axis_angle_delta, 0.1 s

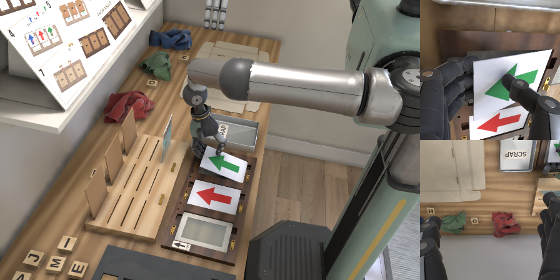R 530 -281 408, 0 0 -100, 0 100 0, 126, tips 0 -75 145, 23 74 147, 0 74 147, -23 74 147. L 481 -7 51, -29 3 -96, -95 9 29, 29, tips 0 24 144, 23 -22 146, 0 -22 146, -23 -22 146. Base. Camera 414 912 963, 6 -73 -68, -99 -15 8

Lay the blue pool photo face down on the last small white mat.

right position: 0.0 0.0 0.0
left position: 1.0 -0.1 -0.7; rotation: -0.40 -0.90 0.20 0.2; gripper: 2.9; thumb: 0.0 0.0 0.0; index: 0.0 0.0 0.0; middle: 0.0 -0.1 0.0; ring: 0.0 0.0 0.1
base: 0.0 0.0 0.0
